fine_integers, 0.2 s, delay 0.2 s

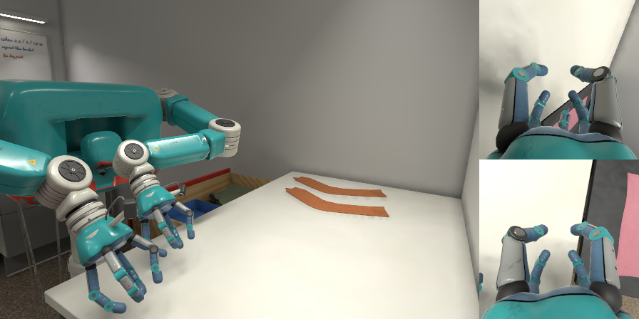R 528 -191 872, 64 16 -75, -34 -82 -47, 50, tips 0 -32 123, 32 0 123, 0 31 123, -31 0 124. L 458 -49 872, 67 1 -74, 51 72 47, 50, tips 0 32 123, 31 0 123, 0 -31 123, -31 0 123. Base. Camera 899 -435 1177, -58 79 -21, 81 59 2
52845,-19124,87210,-25537,6989,-8766,4979,0,-3172,12317,3180,0,12345,0,3147,12325,-3117,0,12352,45780,-4850,87220,9025,22673,3561,4953,0,3150,12294,3147,0,12337,0,-3143,12315,-3137,0,12325,0,0,0

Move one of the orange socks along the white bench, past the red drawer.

52815,-19126,87221,-25532,6986,-8779,4969,0,-3179,12316,3133,0,12338,0,3121,12315,-3127,0,12346,45994,-3341,87700,8788,22944,3519,4971,0,3071,12293,3121,0,12327,0,-3112,12326,-3123,0,12314,30,0,0
